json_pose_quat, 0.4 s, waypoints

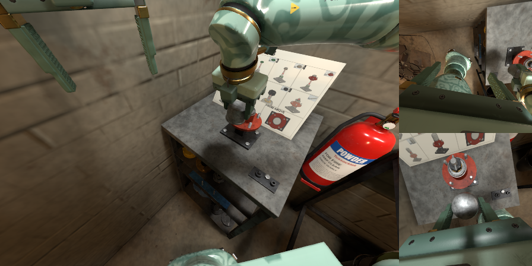R 462 -172 198, 20 -27 -94, -80 -59 0, 58. L 406 82 344, 2 -1 -100, 30 -95 1, 110. Base. Camera 179 -13 431, 67 -12 -73, -17 -98 0
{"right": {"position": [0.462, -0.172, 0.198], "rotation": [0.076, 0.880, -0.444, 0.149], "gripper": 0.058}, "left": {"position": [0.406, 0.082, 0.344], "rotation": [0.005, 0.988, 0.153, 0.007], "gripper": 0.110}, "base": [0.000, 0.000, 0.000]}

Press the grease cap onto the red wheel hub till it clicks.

{"right": {"position": [0.515, -0.233, 0.232], "rotation": [0.078, 0.880, -0.443, 0.155], "gripper": 0.048}}
